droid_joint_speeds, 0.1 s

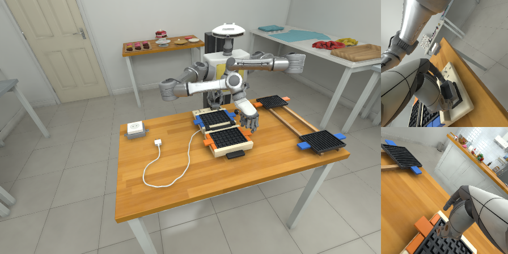R joints 80 62 -61 115 68 -76 57, 677 -162 907, 1 0 -100, 96 28 1, 29, tips 13 19 134, 17 82 135, 7 47 80, -11 43 71. L joints 104 22 -68 122 -120 63 -141, 339 -200 865, 37 -12 -92, -1 99 -13, 30, tips 13 -18 134, 17 -80 135, 7 -48 68, -11 -46 60. Torso joints 489. Base. Camera 1305 -589 1475, -77 17 -61, 26 96 -6

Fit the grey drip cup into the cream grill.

[0.00, 0.00, 0.00, 0.00, 0.00, 0.00, 0.00, 0.72, 0.000, 0.000, 0.000, 0.000, 0.000, 0.000, 0.000, 0.000, 0.000, 0.000, 0.000, 0.000, 0.01, 0.00, 0.01, -0.01, 0.02, 0.00, -0.01, 0.86, 0.000, 0.000, 0.000, 0.000, 0.000, 0.000, 0.000, 0.000, 0.000, 0.000, 0.000, 0.000, 0.000, 0.000, 0.000, 0.00]
